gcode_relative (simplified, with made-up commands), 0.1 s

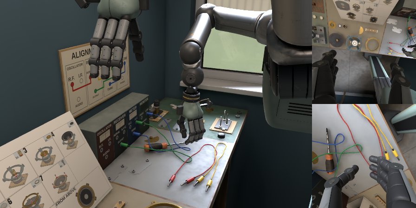R 365 -141 126, 2 2 -100, -81 58 0, 26, tips 0 -22 145, 23 21 146, 0 21 147, -23 21 146. L 402 272 495, 0 0 -100, 0 -100 0, 126, tips 0 76 145, 23 -74 147, 0 -74 147, -23 -74 147. Base. Camera 139 767 622, 34 -87 -37, -93 -36 0

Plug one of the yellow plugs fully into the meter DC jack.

T1 G91 G1 X-18.7 Y11.1 Z-9.4 A-0.2 B0.0 C6.4 S25.4
